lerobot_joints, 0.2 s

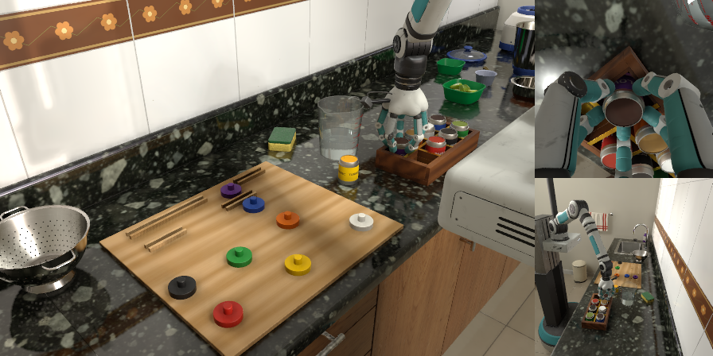R joints 36 54 91 0 34 55, 524 -333 918, 1 0 -100, -1 -100 0, 44, tips 0 -30 147, 28 -9 147, 17 24 147, -18 24 147, -28 -10 146. Torso joints 843. Base. Camera -30 664 1463, 63 -60 -50, -70 -71 -3
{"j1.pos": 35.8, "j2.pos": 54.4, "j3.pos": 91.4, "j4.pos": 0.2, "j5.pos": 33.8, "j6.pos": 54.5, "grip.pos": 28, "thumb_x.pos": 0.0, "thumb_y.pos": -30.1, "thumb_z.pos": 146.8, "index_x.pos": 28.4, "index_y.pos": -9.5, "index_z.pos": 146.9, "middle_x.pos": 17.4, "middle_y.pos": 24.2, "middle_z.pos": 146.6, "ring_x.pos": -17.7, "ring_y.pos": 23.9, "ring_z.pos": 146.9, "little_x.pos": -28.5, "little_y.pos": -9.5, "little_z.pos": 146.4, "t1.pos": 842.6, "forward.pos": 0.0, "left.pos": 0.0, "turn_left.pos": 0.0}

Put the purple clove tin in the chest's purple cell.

{"j1.pos": 35.8, "j2.pos": 54.7, "j3.pos": 91.3, "j4.pos": 0.2, "j5.pos": 33.6, "j6.pos": 54.5, "grip.pos": 19, "thumb_x.pos": 0.0, "thumb_y.pos": -29.1, "thumb_z.pos": 147.0, "index_x.pos": 27.5, "index_y.pos": -9.6, "index_z.pos": 146.9, "middle_x.pos": 16.6, "middle_y.pos": 23.2, "middle_z.pos": 146.6, "ring_x.pos": -16.7, "ring_y.pos": 22.9, "ring_z.pos": 146.9, "little_x.pos": -27.5, "little_y.pos": -9.5, "little_z.pos": 146.4, "t1.pos": 842.3, "forward.pos": 0.0, "left.pos": 0.0, "turn_left.pos": 0.0}
